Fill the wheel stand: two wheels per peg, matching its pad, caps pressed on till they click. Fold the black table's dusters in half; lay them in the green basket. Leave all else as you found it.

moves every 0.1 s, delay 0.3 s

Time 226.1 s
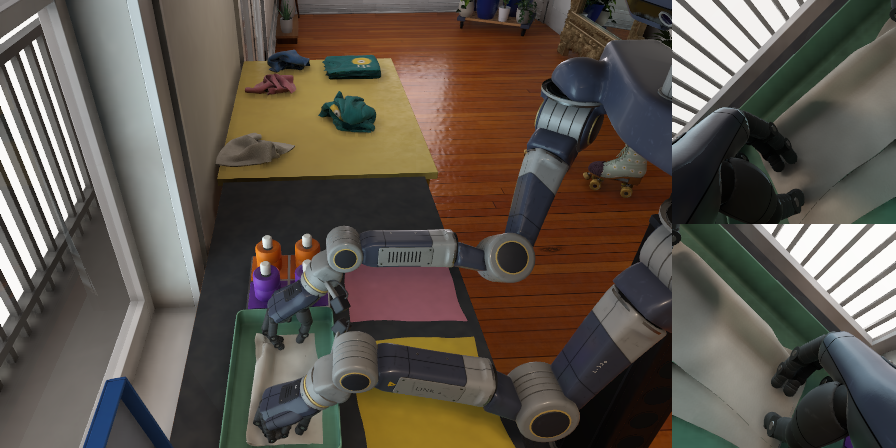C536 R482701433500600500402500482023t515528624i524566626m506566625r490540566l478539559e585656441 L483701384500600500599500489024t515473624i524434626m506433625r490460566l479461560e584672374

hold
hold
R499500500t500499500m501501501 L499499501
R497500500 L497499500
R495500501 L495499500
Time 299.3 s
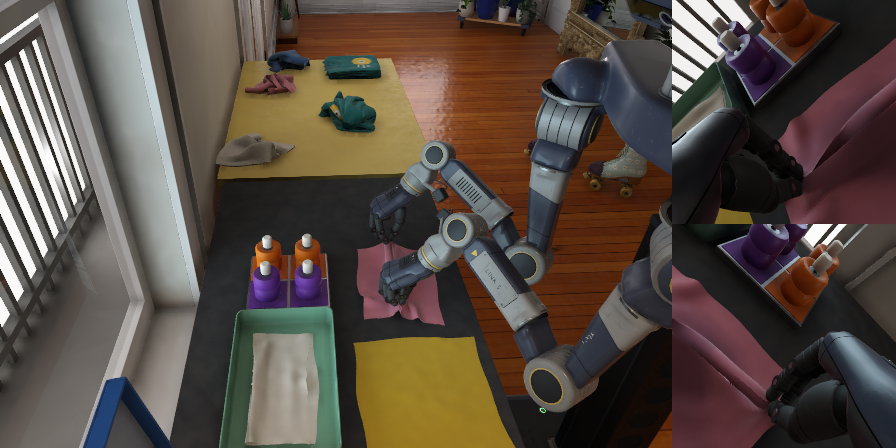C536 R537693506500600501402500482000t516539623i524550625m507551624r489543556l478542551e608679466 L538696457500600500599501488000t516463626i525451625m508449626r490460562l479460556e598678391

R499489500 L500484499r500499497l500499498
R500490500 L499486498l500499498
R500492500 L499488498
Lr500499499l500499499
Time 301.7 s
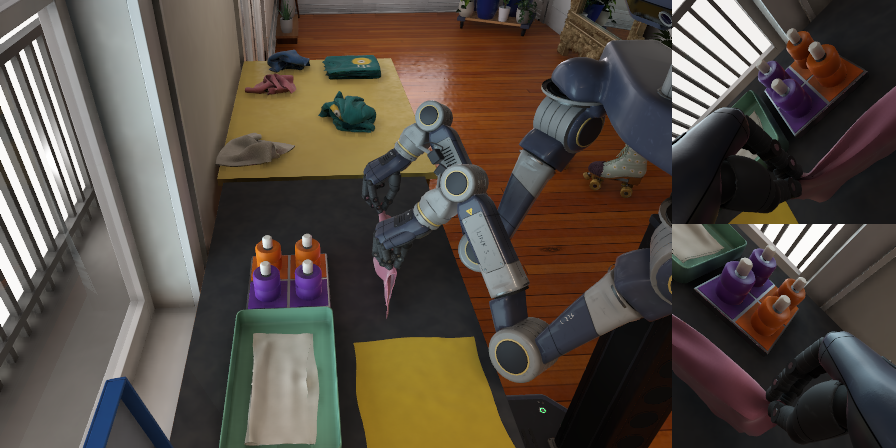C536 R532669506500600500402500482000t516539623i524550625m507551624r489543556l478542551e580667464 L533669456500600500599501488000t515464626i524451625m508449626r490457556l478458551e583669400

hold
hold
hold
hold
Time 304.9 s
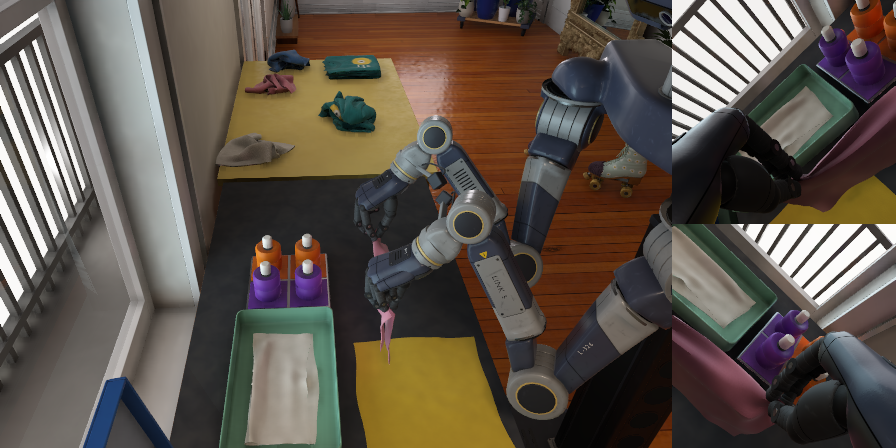C536 R525662466500600500402500482000t516539623i524550625m507551624r489543556l478542551e595667448 L527662416500600501599500488000t514464626i524451625m506449626r490457556l478458551e587674383

R496495464 L496496463
R495495466 L495496465
R492496468 L492496468
R484497475 L484496475
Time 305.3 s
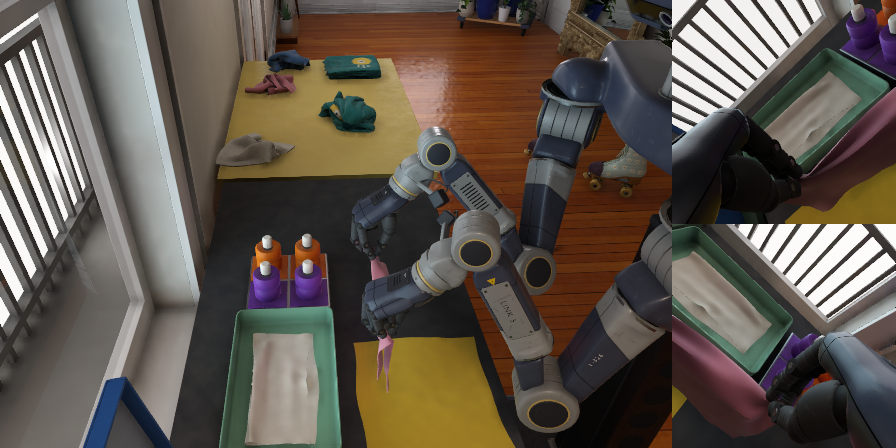C536 R523660449500600500402500482000t516539623i524550625m507551624r489543556l478542551e598665443 L524660399500600500599500488000t514464626i524451625m506449626r490457556l478458551e587674378

R476498484 L476497483
R470498492 L470498492
R468498498 L468498497
R468498500e480485496 L468498499
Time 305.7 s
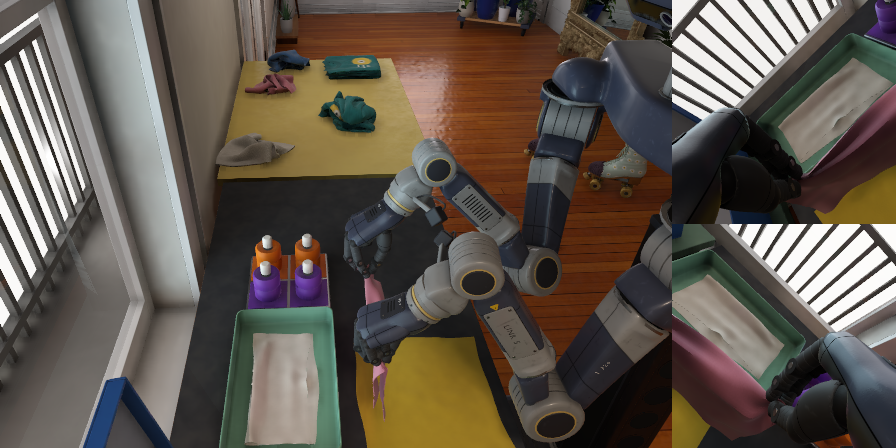C536 R517659436500600500402500482000t516539623i524550625m507551624r489543556l478542551e595660439 L518659386500600500599500488000t514464626i524451625m506449626r490457556l478458551e583671374

R468499500500500501500e480484497 L468498500
R468499500 L468498500
R467498500 L468498500
R467498500 L468498500
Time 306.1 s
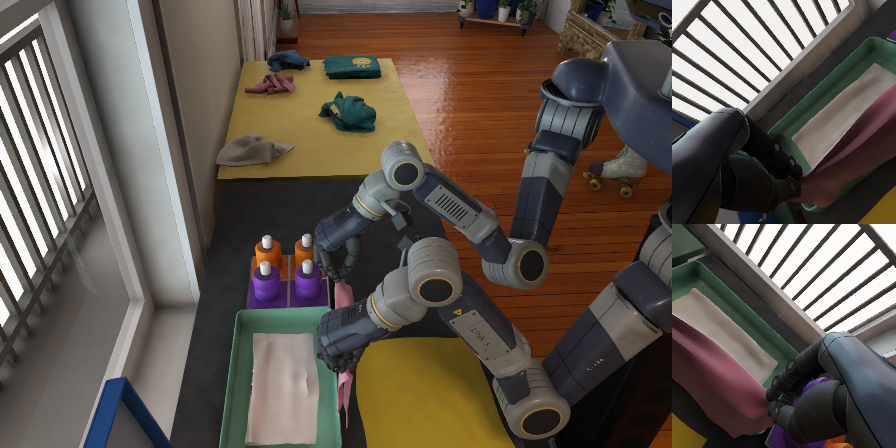C536 R502658434501600500402501482000t516539623i524550625m507551624r489543556l478542551e586654438 L504658385500600500599500488000t514464626i524451625m506449626r490457556l478458551e575666373

R468499501 L468498500
R469499501 L469499500
R471499500 L471499500
R473499500 L473499500
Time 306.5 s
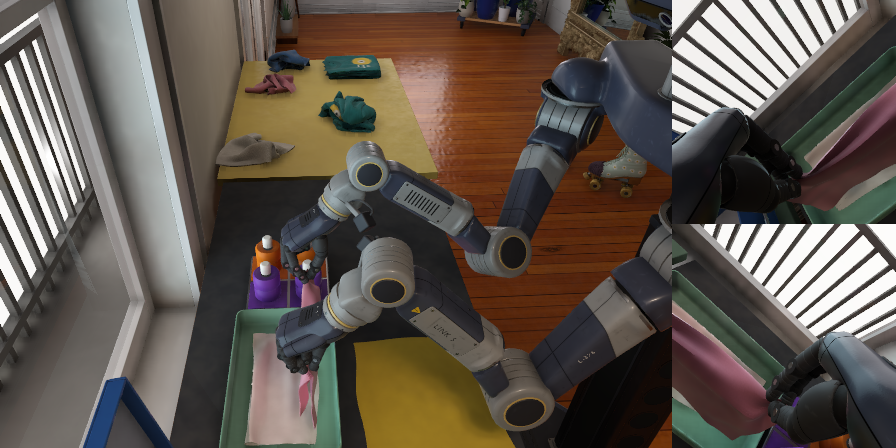C536 R487658434501600501402501482000t516539623i524550625m507551624r489543556l478542551e576647440 L489658384501600500599499488000t514464626i524451625m506449626r490457556l478458551e568659373

R475500501 L475499500
R478501501 L478501500
R480502501 L481502500
R482502501 L483502500
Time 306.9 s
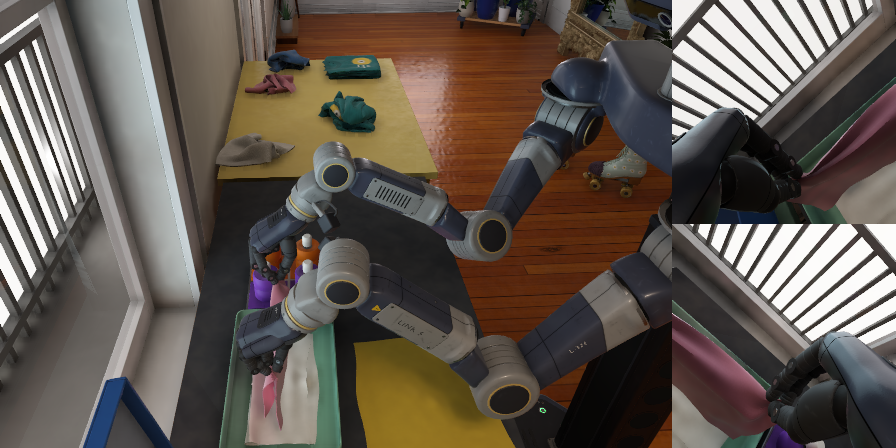C536 R474658434500600501402501482000t516539623i524550625m507551624r489543556l478542551e568640443 L476658384501600500599499488000t514464626i524451625m506449626r490457556l478458551e562652374

R484502501 L484502500
R488505501 L488504500
R493508501 L493507500
R497509500 L497510501
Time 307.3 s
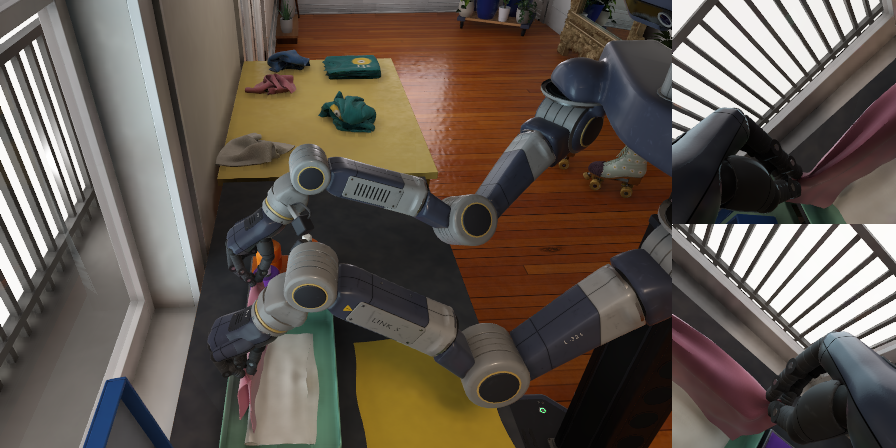C536 R465659433500600500402501482000t516539623i524550625m507551624r489543556l478542551e562634447 L467659383500600500599500488000t514464626i524451625m506449626r490457556l478458551e558646374

R500510501 L500511501
R503511502 L504510501
R506510502e505506497 L506509501
R509507501 L508507501
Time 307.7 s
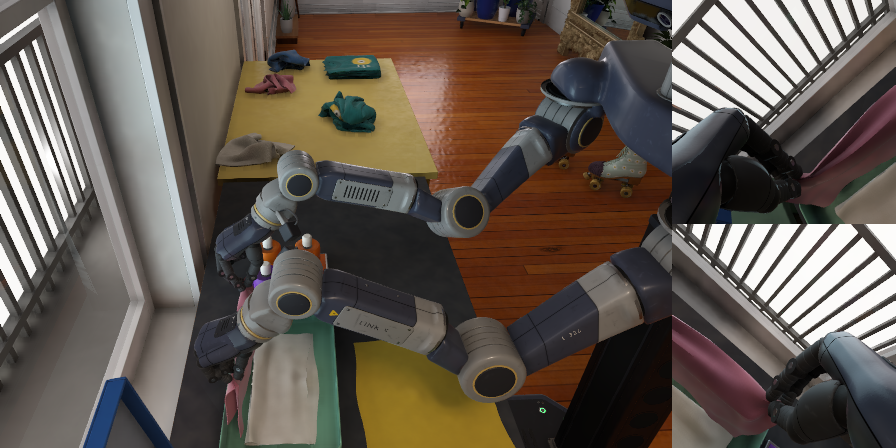C536 R462663433500600500402500482000t516539623i524550625m507551624r489543556l478542551e561634448 L463663383500600500599500488000t514464626i524451625m506449626r490457556l478458551e558646375

R511504501 L511505501
R512504502 L512503501
R512504501 L511503501
R510505501 L509505501e505506496
